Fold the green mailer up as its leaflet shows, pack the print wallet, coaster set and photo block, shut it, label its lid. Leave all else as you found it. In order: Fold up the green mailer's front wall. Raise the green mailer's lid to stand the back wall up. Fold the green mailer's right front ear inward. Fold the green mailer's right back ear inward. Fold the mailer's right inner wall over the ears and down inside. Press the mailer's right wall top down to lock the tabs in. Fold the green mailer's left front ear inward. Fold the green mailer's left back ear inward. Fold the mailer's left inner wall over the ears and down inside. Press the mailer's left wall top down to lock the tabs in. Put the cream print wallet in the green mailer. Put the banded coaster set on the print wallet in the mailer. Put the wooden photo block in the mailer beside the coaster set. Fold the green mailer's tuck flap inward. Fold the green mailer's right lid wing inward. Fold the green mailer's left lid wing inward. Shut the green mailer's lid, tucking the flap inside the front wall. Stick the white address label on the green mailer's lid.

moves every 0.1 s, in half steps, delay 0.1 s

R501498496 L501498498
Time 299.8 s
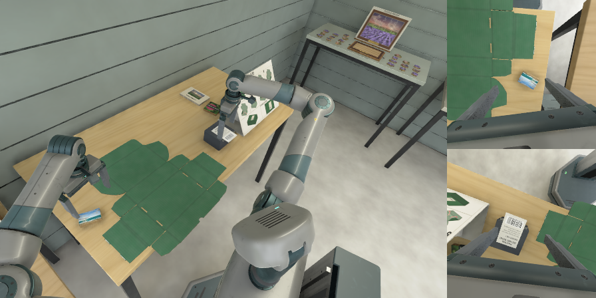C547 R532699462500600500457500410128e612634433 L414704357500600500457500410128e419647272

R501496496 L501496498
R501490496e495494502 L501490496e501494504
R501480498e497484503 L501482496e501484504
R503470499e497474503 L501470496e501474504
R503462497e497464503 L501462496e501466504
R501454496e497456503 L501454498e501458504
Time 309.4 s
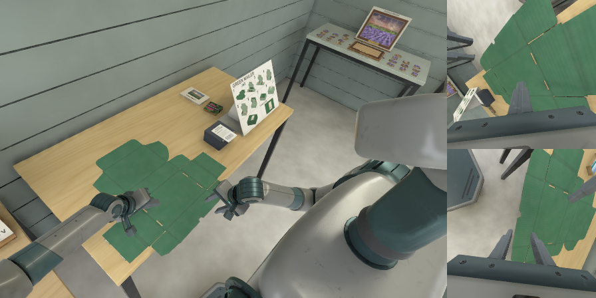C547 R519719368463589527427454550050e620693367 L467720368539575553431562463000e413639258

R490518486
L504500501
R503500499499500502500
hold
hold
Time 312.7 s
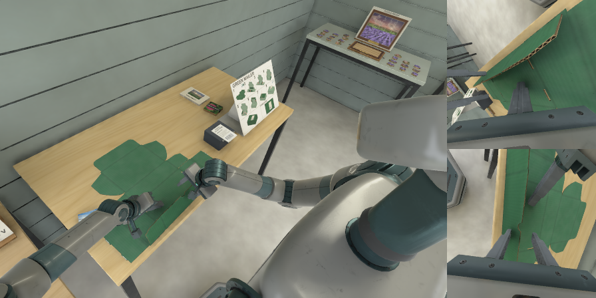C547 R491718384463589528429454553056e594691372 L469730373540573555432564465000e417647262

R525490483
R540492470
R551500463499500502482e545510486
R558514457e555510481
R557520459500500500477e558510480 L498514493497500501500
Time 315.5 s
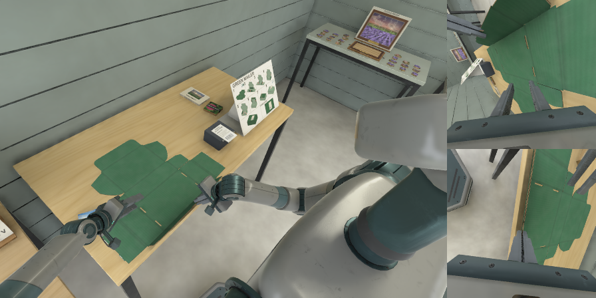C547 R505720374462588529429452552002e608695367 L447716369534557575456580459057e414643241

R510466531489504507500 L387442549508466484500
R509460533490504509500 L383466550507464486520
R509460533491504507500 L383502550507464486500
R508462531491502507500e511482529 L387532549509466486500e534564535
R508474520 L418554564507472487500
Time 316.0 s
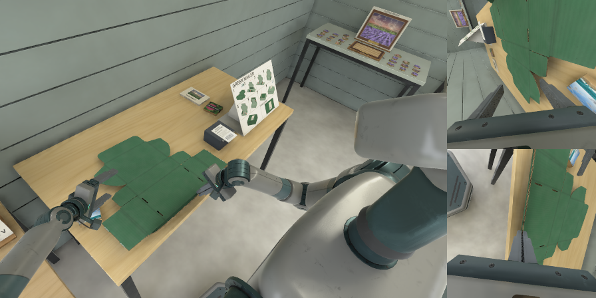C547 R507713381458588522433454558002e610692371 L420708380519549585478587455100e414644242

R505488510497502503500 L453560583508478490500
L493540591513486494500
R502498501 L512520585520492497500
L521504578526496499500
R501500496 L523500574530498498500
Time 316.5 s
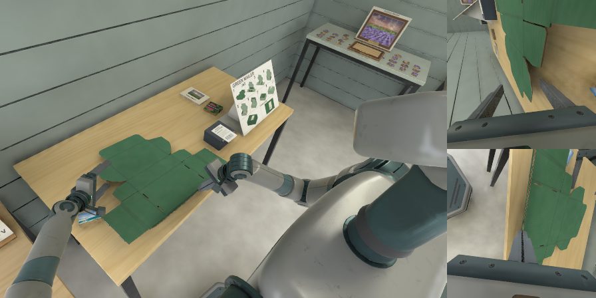C547 R507711383457588521434454559002e612691374 L412717398512539591489592463100e426662257

R501512496503500499500 L523500574530498498500
R499526496506500496500 L522500569529498497500
R499534496508500494500 L519500549520498498500
R498536495508500494500
R498536493509498493500
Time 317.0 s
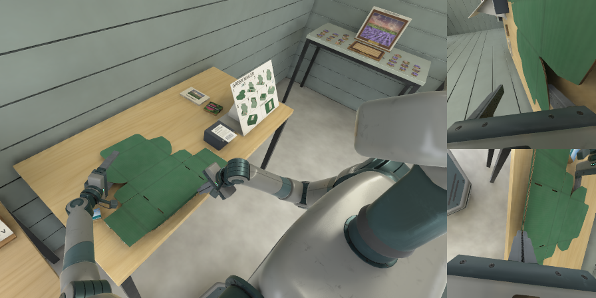C547 R507715382460588525433453557002e611692372 L416717412512520597491598481099e446677274

R498534493509498493500
R499522496
R501514498502498494522
R497522503488498485500e468492518
R488528509479498476539e439488529
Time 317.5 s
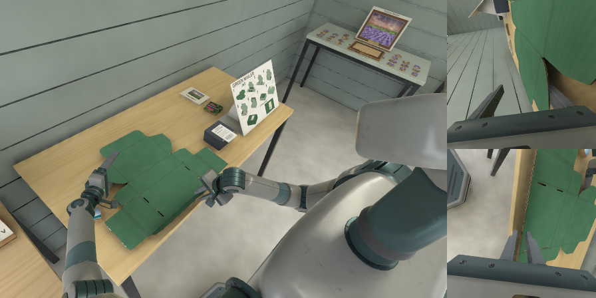C547 R507722381464589529430454555024e610693369 L416717412512519597491598482099e447678275

R483528511473498469500
R481526510472498467540
R469528521472500465538
R459532532472500465532 L504496501502502501500
R464528530472500465500 L510480497509510510500
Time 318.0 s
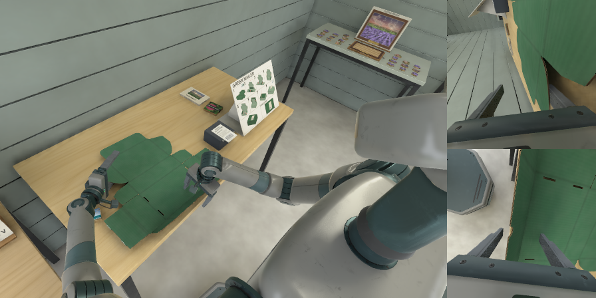C547 R501729385488599510422484561115e593690375 L416717412512519597491598482099e446678275

R479518518475500468504e410458532 L518464491517520519500
R492508506484500479500e446468527 L524448485523526525500
L526444482523526530500
L526448482521526531500
L526452482518526532500
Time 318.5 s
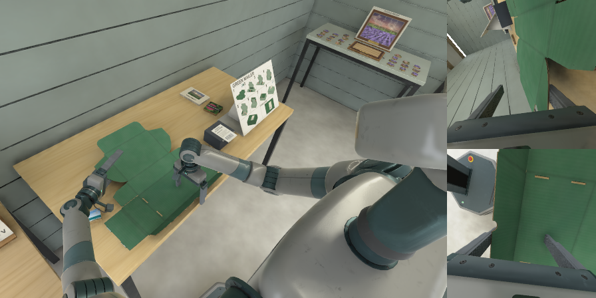C547 R497731388504600497421505561128e576683380 L421709410525509596473596498100e447678276

L529452478518528532500e477478505
R505510498 L532456475518528534500
L535458474516528533500
L538462471515526535500
L540464470513526534500
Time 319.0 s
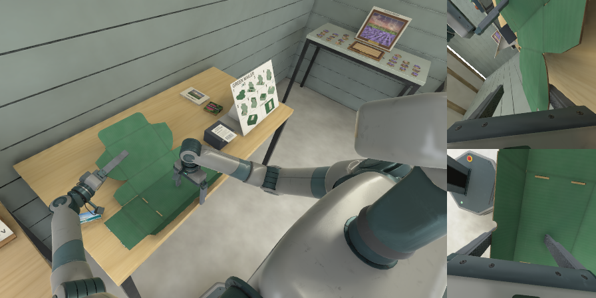C547 R497731389504600497421505561128e577683380 L427700405543505590451585518100e443675275

L543470469513526536500
L542474466510526538500
L544476467510524538500
L544478467509524539500
L544484467507522539497
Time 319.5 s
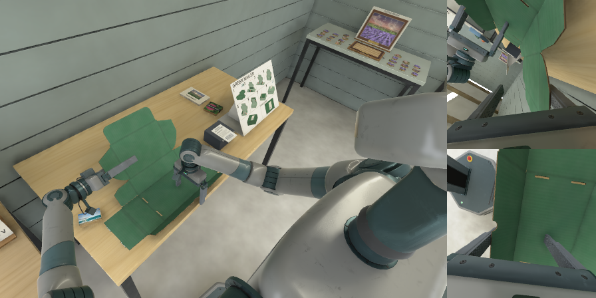C547 R497731389504600497421505561128e577683380 L437693397558513581433563538100e438672268

L539490469507522541500
L535496472505520540485
L530498475504520542500e471476486
L530500477504518542485e472474484
L530502477504518544500
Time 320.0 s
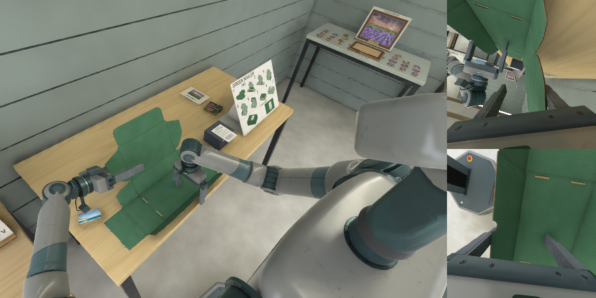C547 R497731389504600497421505561128e577683380 L444693391563530572423538551069e432668263

L530504477502516543485
L529504478502514543500
L528506480500512542484
L528506480499510544500
L525506483500508542485
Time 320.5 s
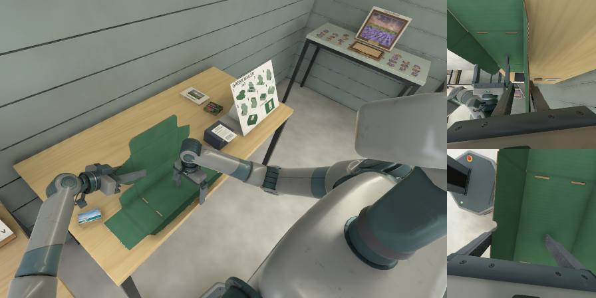C547 R497731389504600497421505561128e577683380 L450694387557548566420513559039e428664259

L510504495500504530500
L493504508
L488502511
hold
hold
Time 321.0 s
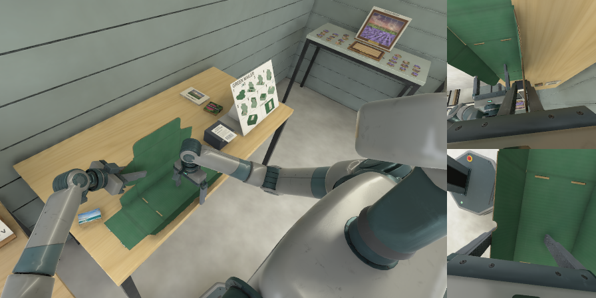C547 R497731389504600497421505561127e577683380 L450695387550557565421499561024e425661258

L502498501500500500476
hold
hold
L504500499
hold
hold
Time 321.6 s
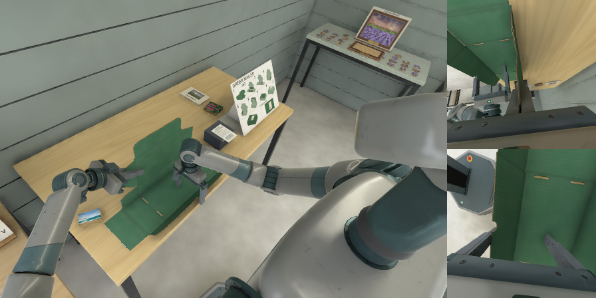C547 R497731389504600497421505561128e577683380 L450695387549557565421499561002e425661258

hold
L504504499
L504508499
L504510499
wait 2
L501512503
R507506498494500498500 L496512505497502497500
R518488509488502509500e535492527
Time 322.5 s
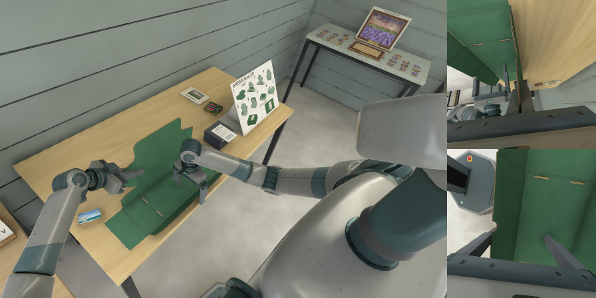C547 R497731389504600497421505561128e577683380 L450695387549557565421498561002e425661259

R532464522483504524500e581480554 L501514503
R546444533480508533500e613474564
R551436537478508539500e620480545
R552446544477508541500e619490523
R550458552477508541500
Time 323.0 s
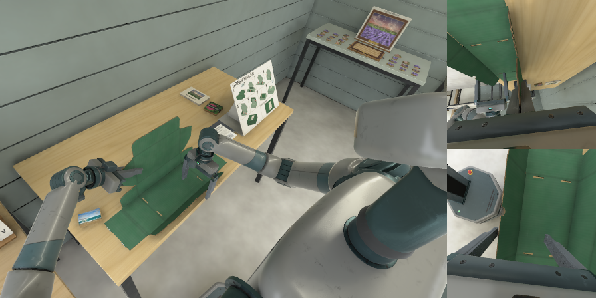C547 R503723393486598486423498564128e593680389 L448695388550557565421499562002e425660260

R549472560477508541500
R549484566480508539500
R547492572480508539500
R543496575480510539500
R536502577479510541500
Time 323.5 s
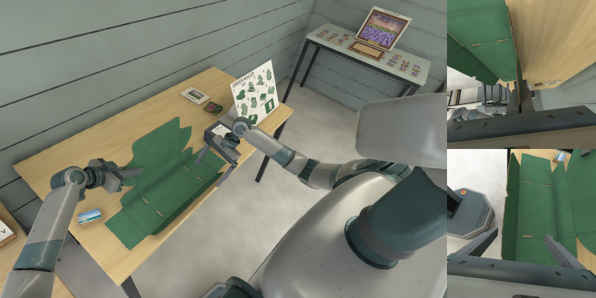C547 R514717407456585471429487570128e618679389 L448695388550557565421499562002e425660260

R526504577481510540500
R485500578491512531500
R443494575503514522500
R410488574510516514500
R408490569509514510500
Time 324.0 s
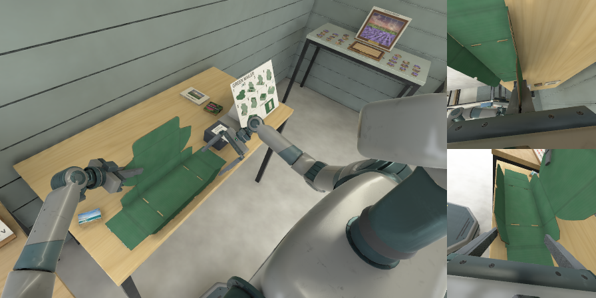C547 R515717425433566467440477577128e621680388 L449695388550558565421499561002e425660260

R430498547501500498500
R460510522492484487500
R481516500485474478500
R489518488482470474500
R493516483480468472500
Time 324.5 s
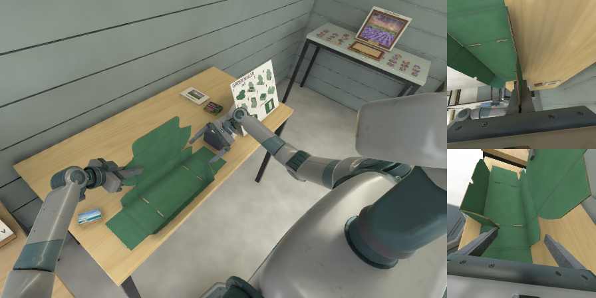C547 R501718434436567463436480575128e601674396 L449695388550558565421499562002e425660260

R495514479482470474500
R505508468489480483500
R515504457496492492474
R523500449503500499500
R518496445503504503460
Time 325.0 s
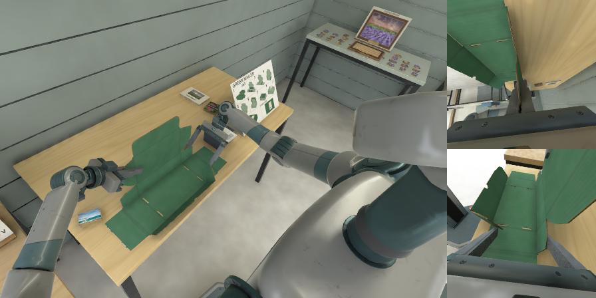C547 R501721428456571445422499562126e587666402 L448695388550557565421500562002e425660260

R492496433502506505474
R463498425502506505477
R451498429501504504500
R456500444501502503532
R465500454
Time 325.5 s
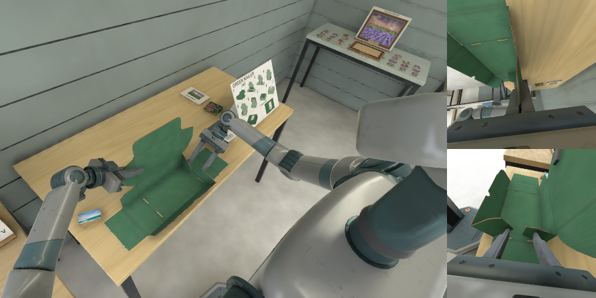C547 R498721414452571449424496565064e595676394 L449695388551557564422499563002e425660260

R473500463499500502540
R482500474497500501532
hold
R498498495
hold
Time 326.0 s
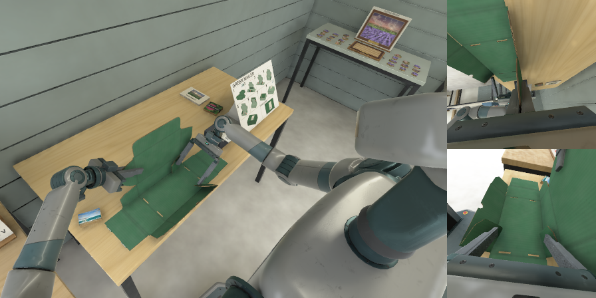C547 R492721407451571449425496566128e593678391 L449695388550558564422499562002e425660260

hold
R502498501
R512498515
R525498530500500500490
R534498542502500501490
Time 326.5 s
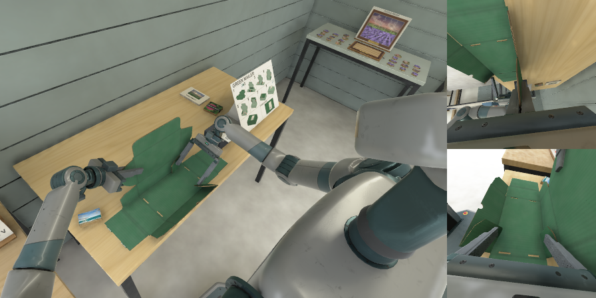C547 R492721407451570448425496565127e593678391 L449695388550558564422499562002e425660260

R538496548501500498463
R550492562503494492500
R565488578503490486500
R585480571505492485500
R599474554507496487509
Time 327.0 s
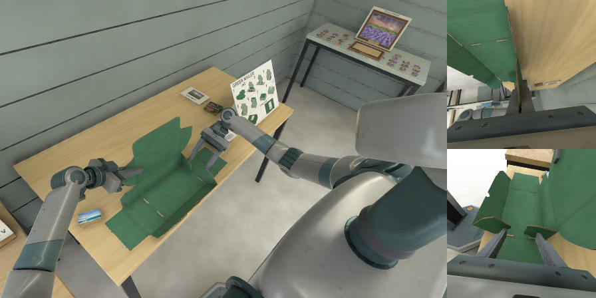C547 R502720420455573448422498563080e595672398 L449695388550558565421499562002e425660260

R611470540508498490500
R613470536507500492509 L506512494501500498500
R613474536506500494500 L501508490504500495500
R612482538506500494509 L495502483508500490500
R611494540508500494500 L490498480511500487500
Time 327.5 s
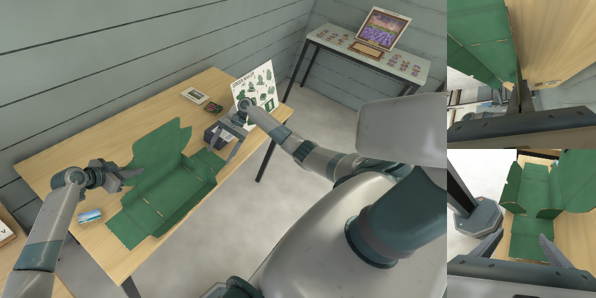C547 R526714431462579451422500562098e611667402 L449695388550557565421499562002e425661259

R607508538508500494503 L488496479513500488500
R586534526506498494500 L487494476515500486500
R559560513506498494500 L489496477515500488500
R525574496506500494500 L491500484510498491500
R504570489506500494500
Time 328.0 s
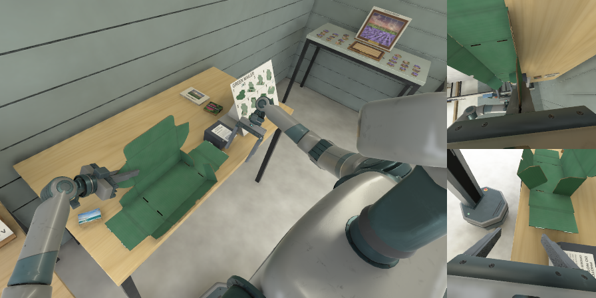C547 R548719439465583456421500562110e624664402 L446692384555546570422499562002e427664253

R494544487
R496518494 L500508494501500496500
hold
R501500498 L502508494
hold
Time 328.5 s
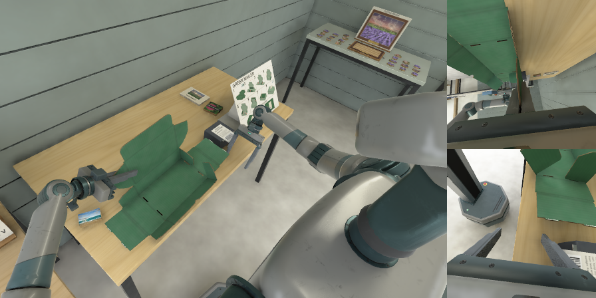C547 R548728438467585458421500562110e624667400 L445692383555544570422499562002e427664252

hold
hold
R499498497
R497496497
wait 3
R488500479
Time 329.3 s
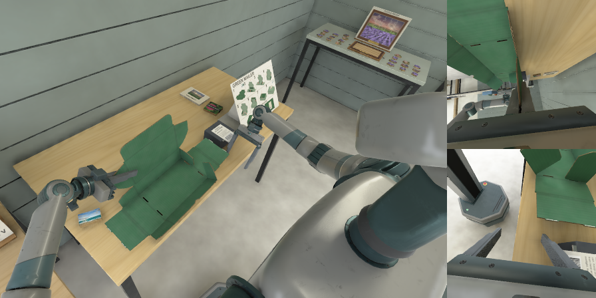C547 R548728437468585458421500562110e624667400 L445692383555544570422499562002e427665253

R476502460500502500500e504510489
R467502444
R467498444 L503510497501500498500
R468482453503500503500 L509516503495500502500
R470464464506502506497 L516522514487500508500
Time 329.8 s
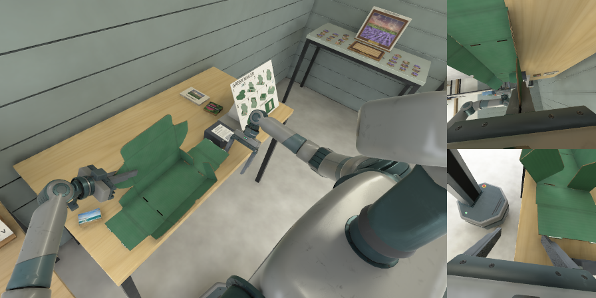C547 R543728428467585459422500562110e625669397 L445692383555545570422499562002e427664253

R468460470512506515500 L520528520483500513500
R465468468515512522500 L520528520483498513500
R462474470520516528500 L515522512488498509500
R462476470521520531500
R464480470522522533500
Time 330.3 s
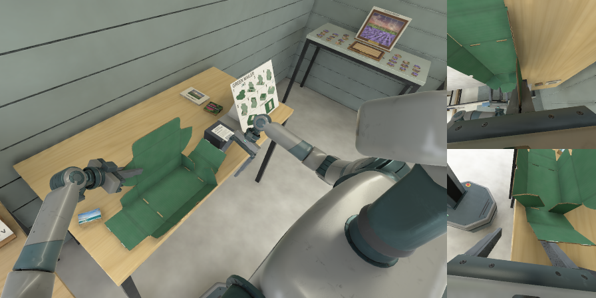C547 R535722422453583472428482567107e633673391 L449695388550557565422499562002e425661259

R464482470522522533503
R463484466523520531500
R460482463523520531500
R458482457522520529500
R455482454520520528505
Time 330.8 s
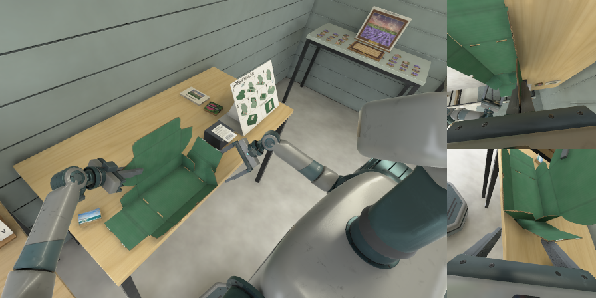C547 R527718414430572495448454572110e643681374 L449695388550558565422499562002e425660260

R453486454518520528500
R453492454517520523505
R459492471512516508500
R468490489505514493500
R475486504498512482500
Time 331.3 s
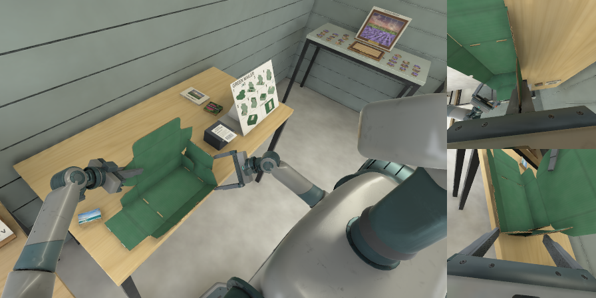C547 R517715406421560515467439572120e642692353 L449695388550557565422499562002e425661260

R476488508497510480496
R473488511497502480500
R467490516498494480500
R464490519500488483500
R462490518501486485500
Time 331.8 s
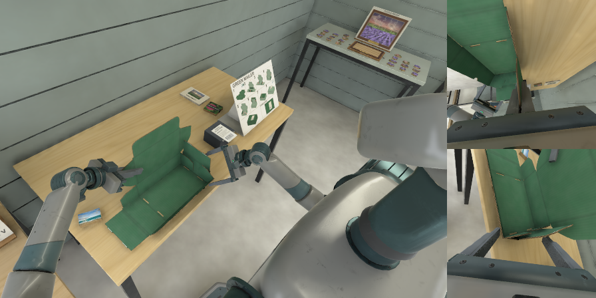C547 R511713408432571516460446574117e628695359 L448695388549557565421499561002e426661260

R469488508510480491500
R476488496518472498500
R483492488520466497500
R486496485518466491500
R486500485514468484500
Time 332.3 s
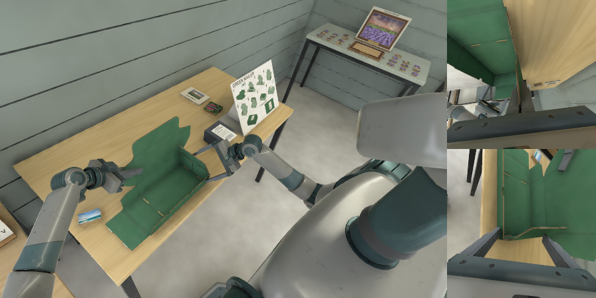C547 R505711409434574511444442559117e623691369 L448695388549557565421499561002e425661259

R486506485511470476497
R486510486508472471500
R488512487505476468497
R489514488502480465500
R491514490501486462495
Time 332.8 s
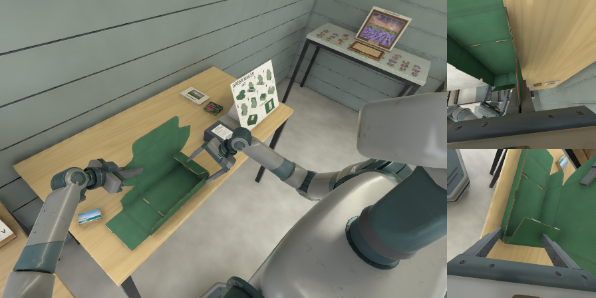C547 R502713406449586504423452541111e615686380 L448695388549557566421499561002e425661259

R492516493503490461500
R494514494503494463500
R497510497503496473500
hold
hold
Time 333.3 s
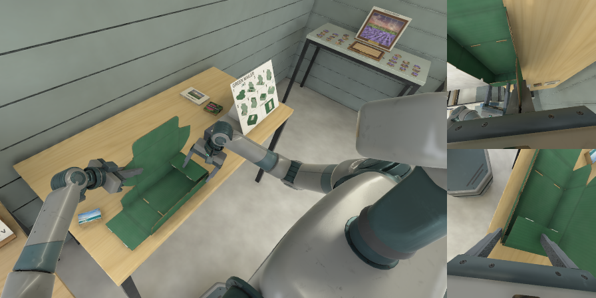C547 R501715405472596504410473535106e598681388 L448695388549558565421499561002e425660259

hold
R508498501502494488500
R513496505506486477508
R516494510505474479500
R516498514503464486513
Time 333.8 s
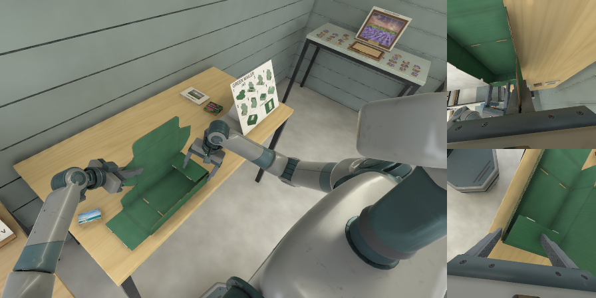C547 R502715406480598505407479529115e595679390 L448695388549558565421499561002e425661259

R512500519500458494500
R512500521499458497503
R505500521501458498500
R501500522500458500500
R495500521500458500500
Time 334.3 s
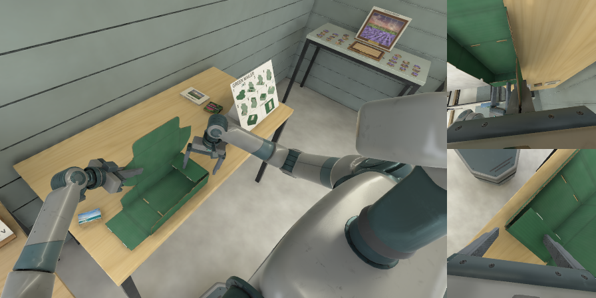C547 R504715410483598500402483498123e596674396 L449695388549558565421499561002e425660259

R489500519499458502490
R483500517501458504500
R480500514498460506487
R478500509497460508500
R476500506497460509486
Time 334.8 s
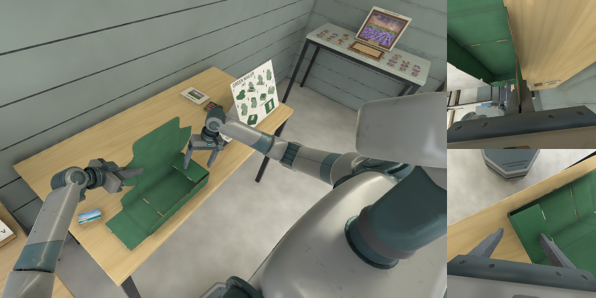C547 R501715414481598493408479466100e595669401 L449695388550558565421499561002e425660260

R475500504496460511500
R478500503494460511488
R480500502492460510500
R483500500492460510492
R483498500493460508500
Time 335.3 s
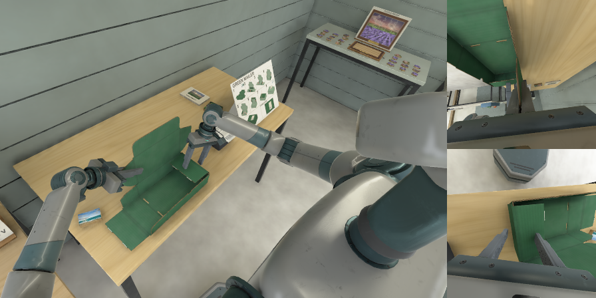C547 R496715415477595481426470440065e592665403 L449695388550558565421499561002e425660260

R485502499494462506494
R489514496499474502500
R493526495503486499495
R498534495509496493500
R501536498515500488496
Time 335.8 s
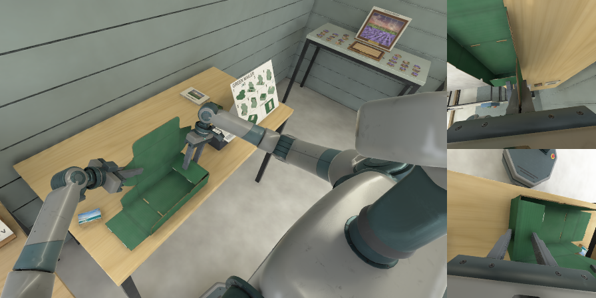C547 R493717415479594474441467426055e587663404 L449695388550558565421499561002e425660260

R504534501521502482500
R504532501526502480492e473494499
R506528506529502478500
R506524506529500478490
R511512510530500475500
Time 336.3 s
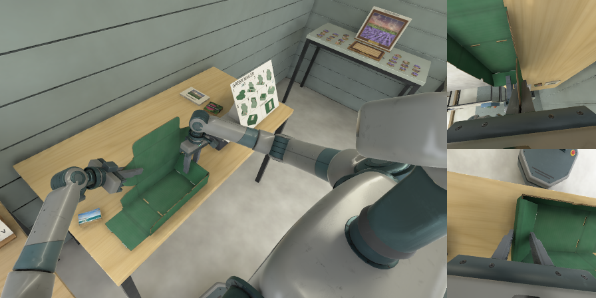C547 R494724416493599492438489422035e582662404 L448695388550558565421499561002e425660260

R511500510530500475490
R512492513526502480466
R509490510517502487500
R511496512512502491500
R511500512508502494500
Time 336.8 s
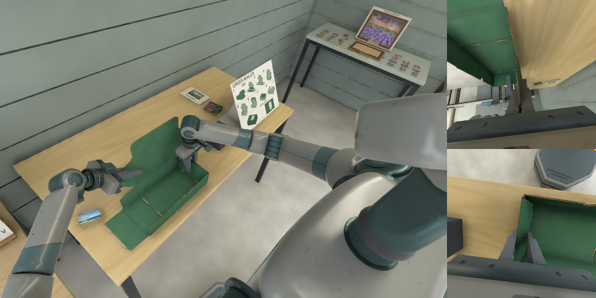C547 R495723417505600507438509422024e576661403 L448695387550556566421499561002e426661259

R507506509505502498500
R501508503502502501500
R501506503
hold
hold
